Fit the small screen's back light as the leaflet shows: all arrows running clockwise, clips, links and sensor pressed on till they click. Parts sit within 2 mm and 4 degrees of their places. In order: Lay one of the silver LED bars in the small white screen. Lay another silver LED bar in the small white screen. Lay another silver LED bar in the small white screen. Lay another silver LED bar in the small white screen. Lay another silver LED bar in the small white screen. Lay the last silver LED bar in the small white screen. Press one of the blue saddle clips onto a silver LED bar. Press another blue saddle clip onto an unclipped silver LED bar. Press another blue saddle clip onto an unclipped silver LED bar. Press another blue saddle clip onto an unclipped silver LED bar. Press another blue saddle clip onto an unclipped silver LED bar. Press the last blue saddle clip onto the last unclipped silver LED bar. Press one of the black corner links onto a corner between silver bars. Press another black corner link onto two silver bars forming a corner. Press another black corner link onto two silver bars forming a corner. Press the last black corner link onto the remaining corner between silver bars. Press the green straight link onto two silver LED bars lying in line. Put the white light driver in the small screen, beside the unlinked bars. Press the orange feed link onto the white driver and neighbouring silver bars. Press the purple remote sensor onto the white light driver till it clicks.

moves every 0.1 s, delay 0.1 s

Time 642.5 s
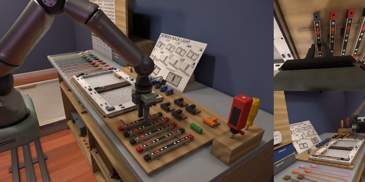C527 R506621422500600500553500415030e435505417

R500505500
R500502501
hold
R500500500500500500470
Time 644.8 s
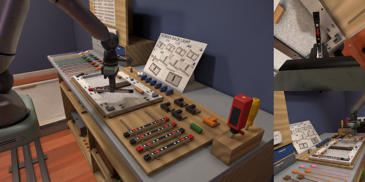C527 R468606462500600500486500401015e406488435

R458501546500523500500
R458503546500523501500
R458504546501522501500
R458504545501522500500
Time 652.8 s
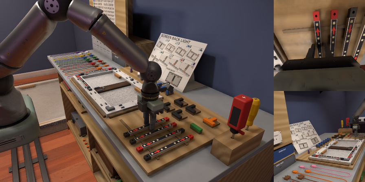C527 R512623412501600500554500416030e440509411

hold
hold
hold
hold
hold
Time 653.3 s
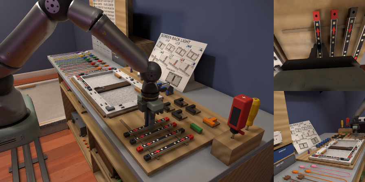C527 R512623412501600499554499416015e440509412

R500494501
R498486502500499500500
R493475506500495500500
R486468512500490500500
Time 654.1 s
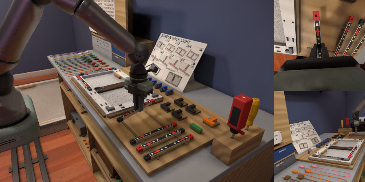C527 R499608424501600500578499438015e427498414

R453496542500466501500
R453499542500466501500
R453501542500466501500
R454502542500466501500
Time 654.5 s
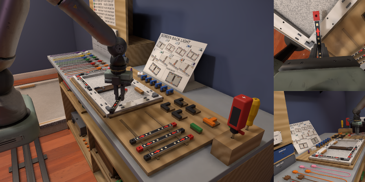C527 R478607442501600500599499485015e415490418

R456504540500468501500
R457506538501470501500e489495505
R463507534501473500500
R470507527500478500500
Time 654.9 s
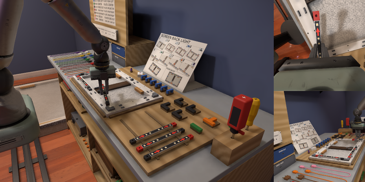C527 R458609459500600500594500533015e408486421

R479509520500484500500
R486511512500490501500
R493510506500495501500
R497508503
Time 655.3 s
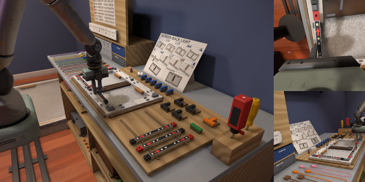C527 R450613467500600500585500553015e408487424

R499505501
R500503500
hold
hold
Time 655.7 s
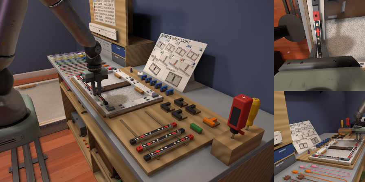C527 R449615467500600500585500553015e410488425

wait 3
R501501500501500500500
R501503499501499500500
R500505499
R500507500
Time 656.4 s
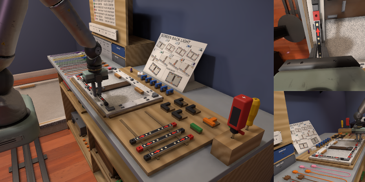C527 R450616467500600501584500554015e410488425

R500507500
R500506500
R500503500
R500502500
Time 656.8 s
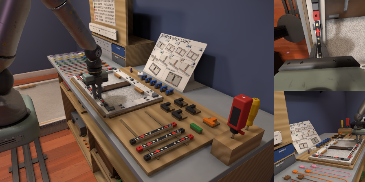C527 R450619467500600501584500554015e412489426

hold
hold
R500500500
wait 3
R500500500500500500511
hold
hold
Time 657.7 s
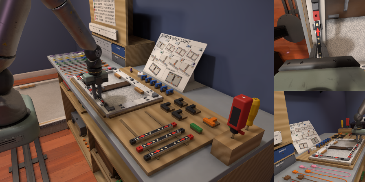C527 R450619467500600500584500554023e412489426

hold
R501498500
R502493499500501500500
R505486495500504500500
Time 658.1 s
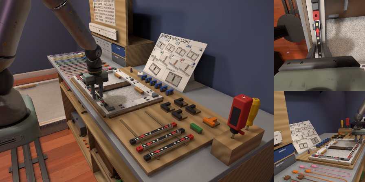C527 R450618467500600500584500554026e412489426

R512477487500509500500
R522474478500514500500
R532481470500521500500
R539489463500526500504
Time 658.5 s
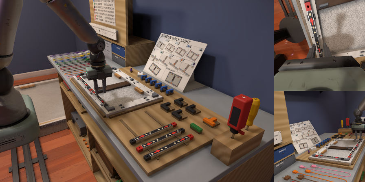C527 R457609460500600501592500539026e407486422

R542492459500528500500
R543494458500529500500
R543497459500529500500
R544499458499529500500
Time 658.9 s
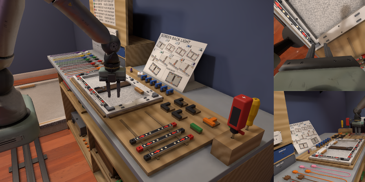C527 R476606442500600501600500496030e411488417

R544500458499529500500
R544502458500529500500
R543504458500529499500
R543505459499528499500
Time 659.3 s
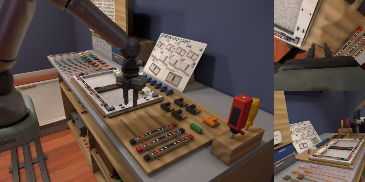C527 R495606424500600501588501453030e421494413

R542506460499527500500
R538509463500525500500
R530511470500521499500
R522512479500515499500
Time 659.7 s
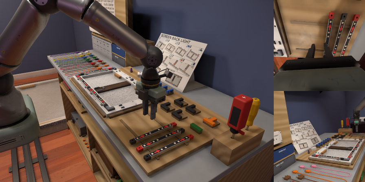C527 R513609407500600500563500422030e434504409

R514514488500509500500
R507514493500504500500
R502511498
R500507500
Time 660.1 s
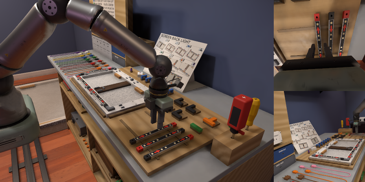C527 R518615402500600500553501415030e440510407

R500504500
hold
hold
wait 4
R500503500
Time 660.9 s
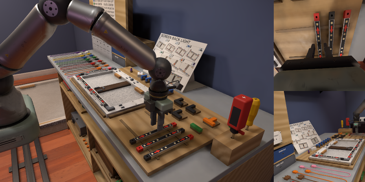C527 R518617402500600500553500415030e441511407

R500507501
R500510501
R500511500
R499510500
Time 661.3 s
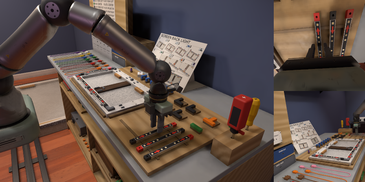C527 R518620403500600500553500416030e442512407

R500508500
R500505500
hold
hold
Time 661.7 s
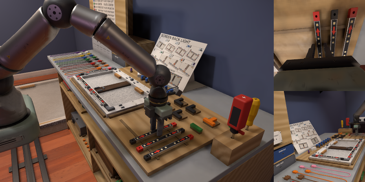C527 R518623403500600500553500416030e443514407

R500500500499501500470
hold
R500500501500500500500
hold
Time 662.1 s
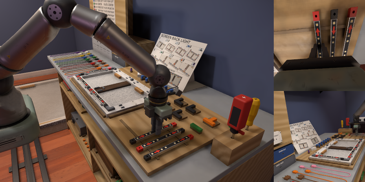C527 R518623403500600500553500415015e443514407

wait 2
R500493504500502500500
R499484510500504500500
R498477523500510500500
R496476538500518500500
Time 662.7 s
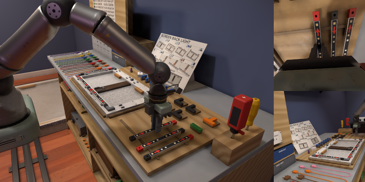C527 R518620405500600500550500414015e442512409

R494481552500524500500
R494487561500528500500
R494492564500530500500
R494494565500530500500
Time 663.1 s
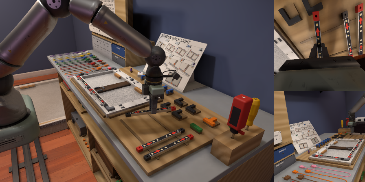C527 R516611426500600500518500402015e437507422

R494496565500530500500
R494498566501530500500
R493500566501531500500
R494501565500531500500
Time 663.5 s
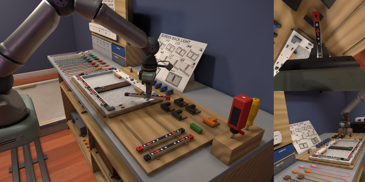C527 R513609455500600500473500404015e434508438

R494504564500530500500
R494506561500528500500
R495506554501525500500
R495507545501521500500
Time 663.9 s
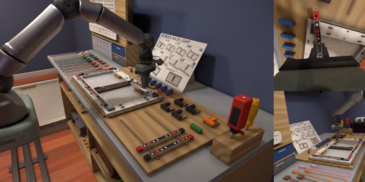C527 R510611483500600500433500426015e432514455

R496507532500516500500
R498506522500510500500
R499505512500505499500
R500504504500502499500
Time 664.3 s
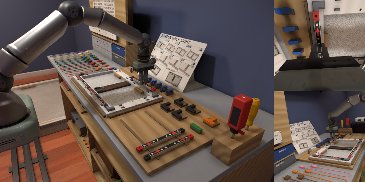C527 R508614498499600500417500445015e432521464

R500503501500501500500
R500502500
hold
hold
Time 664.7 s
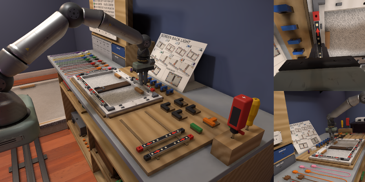C527 R508615499500600500415500447015e432521465

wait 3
R501501500
R501503500501501500500
R500505500
R500507500500500500500
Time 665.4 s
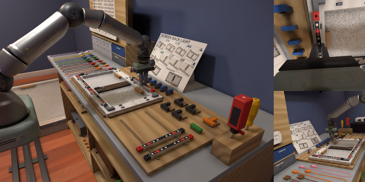C527 R508616499500600501415500447015e432522465

R500507500
R500505500
R500503500
hold
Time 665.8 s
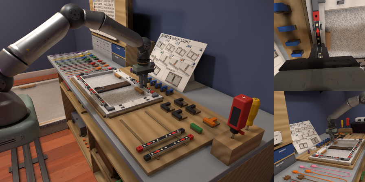C527 R508619499500600500415500447015e432523465

R500501500
hold
hold
R500501500500500500511
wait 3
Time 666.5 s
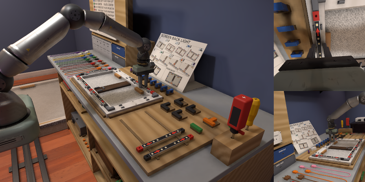C527 R508619499500600500415500447026e433523465

R500497499
R500491498500499500500
R502485491500496500500
R503482481500492500500
